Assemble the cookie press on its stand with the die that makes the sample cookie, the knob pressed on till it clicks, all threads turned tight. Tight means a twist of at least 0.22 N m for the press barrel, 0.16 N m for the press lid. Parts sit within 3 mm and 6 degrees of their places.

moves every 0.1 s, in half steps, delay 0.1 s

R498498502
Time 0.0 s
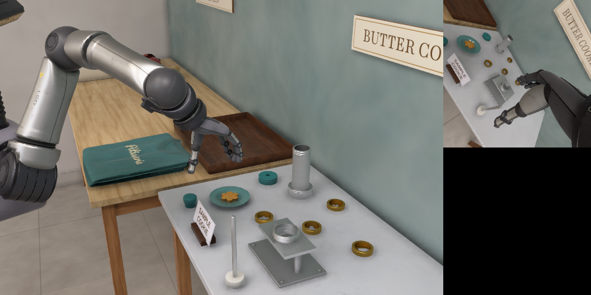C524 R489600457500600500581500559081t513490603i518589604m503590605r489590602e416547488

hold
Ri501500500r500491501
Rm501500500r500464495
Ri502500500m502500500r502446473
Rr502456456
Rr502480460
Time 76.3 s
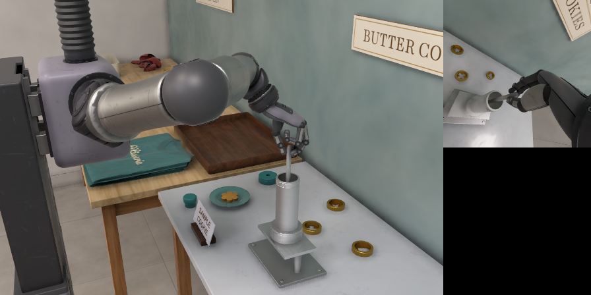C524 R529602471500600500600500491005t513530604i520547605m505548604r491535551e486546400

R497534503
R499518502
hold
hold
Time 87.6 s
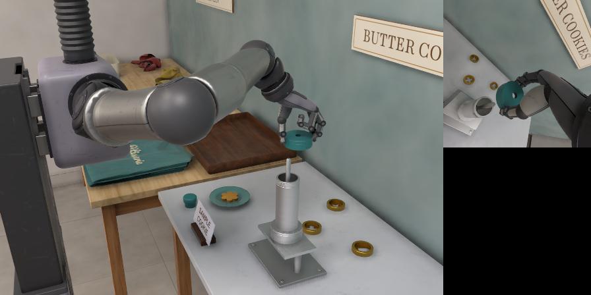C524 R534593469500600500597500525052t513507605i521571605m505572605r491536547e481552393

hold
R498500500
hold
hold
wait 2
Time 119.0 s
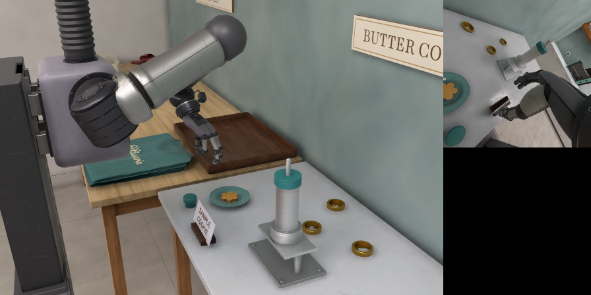C524 R481629522500600500580500440057t513505604i520574605m505575605r492534556e495544485

R451574552500370500500
R452576550500370502500e483528535
R454578548500370502500t500501500e506548517
R460578542500376502500i500499500m500499500e524566498
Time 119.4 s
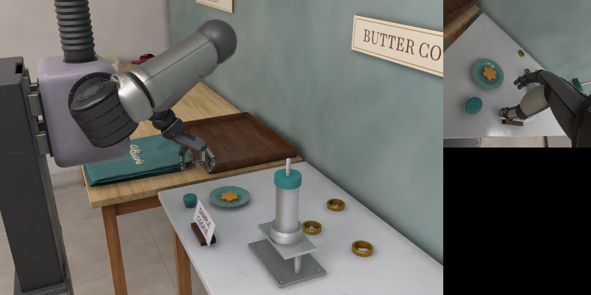C524 R473642531500600499599500512056t513505604i520574605m505574605r492534556e492549492

R467574534502388501500e523558495
R479562523502412501500e515538494
R489544513502438500500e509520496
R495524505500466500500
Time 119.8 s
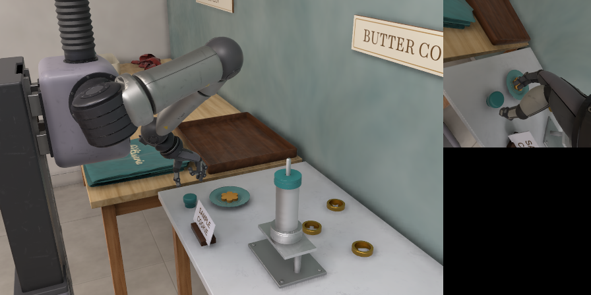C524 R469653536500600499577500563055t513506604i520573605m505573605r492534556e495556491

hold
R500502500
hold
hold
hold
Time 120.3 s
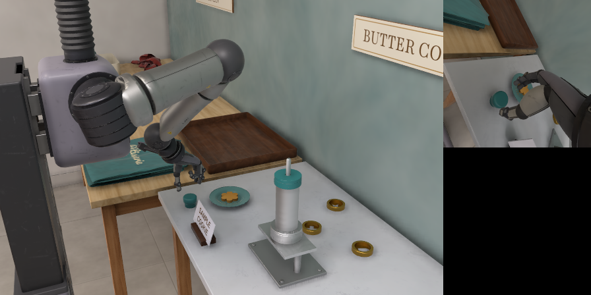C524 R469654536500600499573500568055t513506604i520573605m505573605r492534556e496557491

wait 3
R500510500e504514499
R500522500e509532496
R502536500e511548495
R502544500e511554495
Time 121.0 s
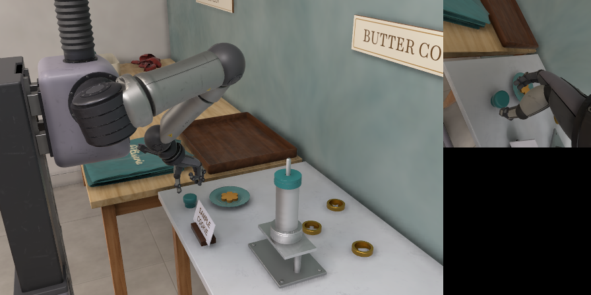C524 R469657536500600499573500568055t513506604i520573605m505573605r492534556e497561490

R500542502e509550496
R498536500e505546497
R498524500
hold
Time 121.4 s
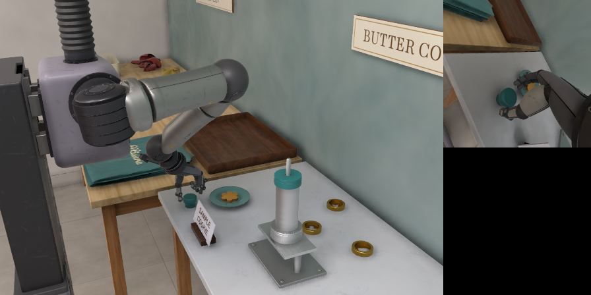C524 R469663536500600499573501568055t513506604i520573605m505573605r492534556e498567490

hold
Rt500504500i500496500m500496500
Rt500512500i500488500m500488500
Rt500512500i500488500m500488500
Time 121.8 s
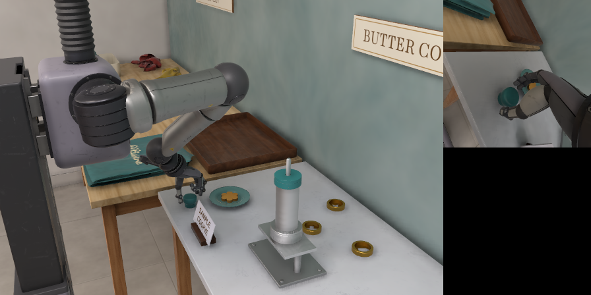C524 R469664536500600499573500568046t513510605i520569605m505569605r492534556e498569490

Rt500511500i500489500m500489500
Rt500504499i500498499m500498499r500500499
Rt501512498i500495499m500495498r500500498
Rt502520495i499492498m500492497r500500497
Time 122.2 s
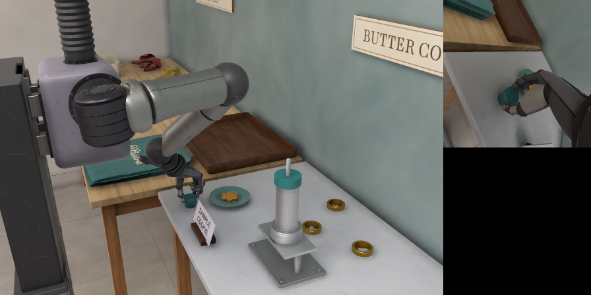C524 R469664536500600499573500568033t513516605i520561605m505562605r492534555e498569490

Rt502521494i499490498m500490497
Rt501522494i499488498m500488497r500500498
Ri499487497m499488496r500500498
Rr500500498
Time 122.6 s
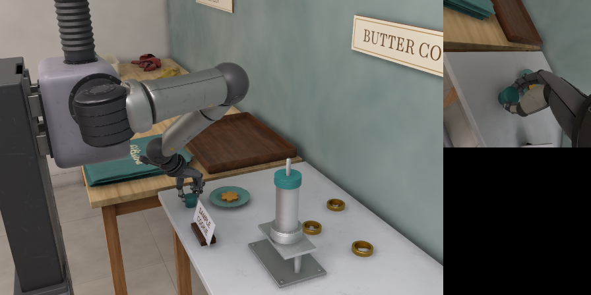C524 R469664536500600499573500568030t513518604i521560605m505561605r492534552e498569490

Ri498488497r500500498
hold
Rt502522493r500500498
hold
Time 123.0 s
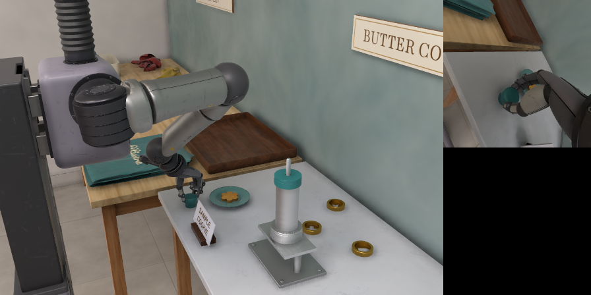C524 R469664536500600499573500568029t512518604i520560605m504561605r492534550e498569490

R500492500
R500478500r500501498
R500462500
R500448500
R498446500
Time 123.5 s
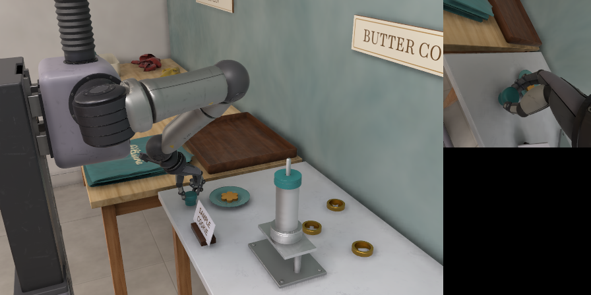C524 R469660536500600499573500568029t513518604i520560605m504561605r492535548e498565489

R498454500t502522494r500501499
R498468500
hold
hold
